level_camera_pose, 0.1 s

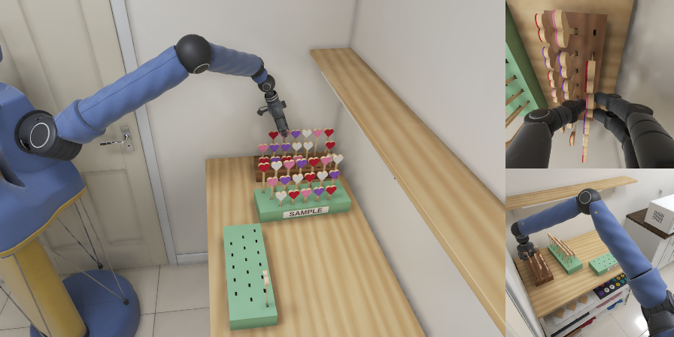R 150 911 1473, 34 94 2, -8 1 100, 9, tips 0 -17 177, 15 15 178, -15 15 178. Base. Camera 1119, 0 61 79, 100 0 0
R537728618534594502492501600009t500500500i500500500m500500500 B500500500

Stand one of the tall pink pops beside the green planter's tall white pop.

R537728618534594502492501600000t500506497i500496498m500496498
